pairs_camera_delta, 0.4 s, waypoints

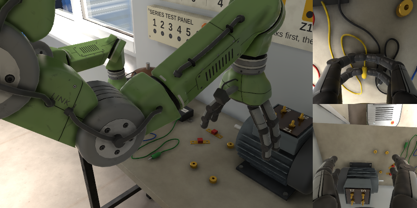R 172 62 602, 3 85 52, -70 -35 62, 126, tips 18 -74 147, 18 74 147, -18 74 147, -18 -74 147. L -134 30 1079, 3 85 53, 57 41 -71, 0, tips 18 7 130, 18 -5 130, -18 -11 129, -18 11 129. Base. Camera 577, -3 -85 -52

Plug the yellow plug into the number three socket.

R: position x=+0 y=+0 z=+0 | L: position x=+2 y=-54 z=-22 rotation rx=-0.1 ry=-18.4 rz=-10.6 thumb thumb_x=+0 thumb_y=-13 thumb_z=-9 index index_x=+0 index_y=+19 index_z=-13 middle middle_x=+0 middle_y=+18 middle_z=-11 ring ring_x=+0 ring_y=-18 ring_z=-11 | base forward=+0 left=+0 turn_left=+0.0
